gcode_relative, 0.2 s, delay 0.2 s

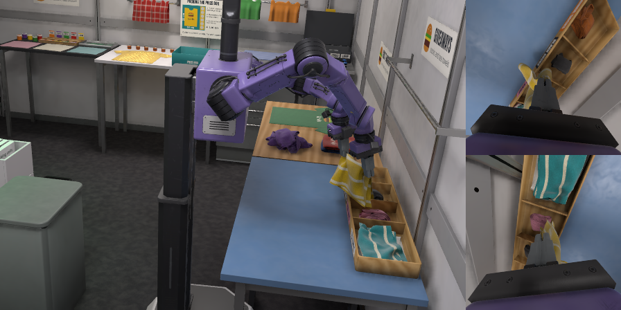R 561 -126 1011, 27 4 -96, -89 -38 -26, 3. L 497 35 1016, 24 10 -97, 89 36 26, 2. Base. Camera 177 -1812 1709, -5 93 -37, 100 7 6

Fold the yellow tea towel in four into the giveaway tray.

T1 G91 G1 X0.0 Y0.0 Z0.0 A0.0 B0.0 C0.0 S3.7
T2 G91 G1 X0.0 Y0.0 Z0.0 A0.0 B0.0 C0.0 S3.0
M100 (base) 17.2 -0.9 -6.6
